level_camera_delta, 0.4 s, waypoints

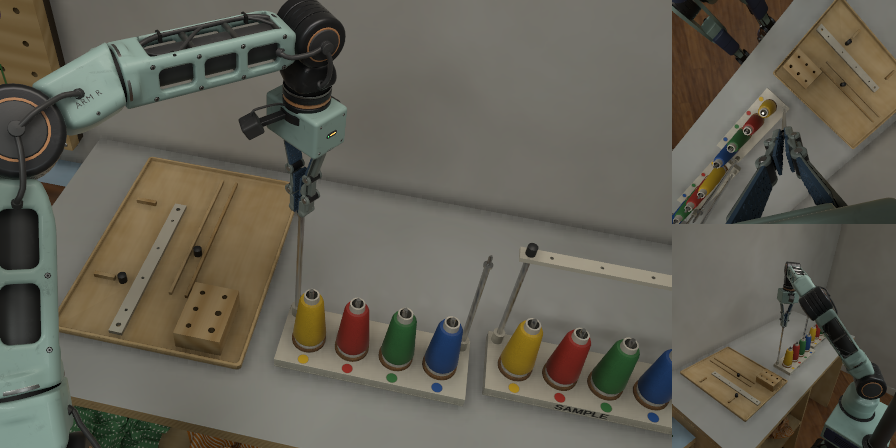R -5 729 751, -1 100 -1, -72 0 69, 5. Base. Camera 1028, 4 72 69, 100 -6 0

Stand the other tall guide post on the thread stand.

R499519501500500500495 B500500500
